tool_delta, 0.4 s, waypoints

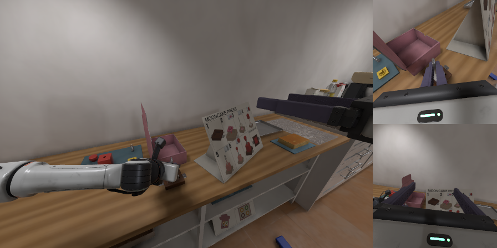R 233 76 305, -48 7 87, 88 4 48, 128. L -59 383 410, 21 61 77, 96 0 -27, 8. Base. Camera 462, 0 42 91, 100 0 0

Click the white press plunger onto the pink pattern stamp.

R500501502500500500500 L500500501500499500538
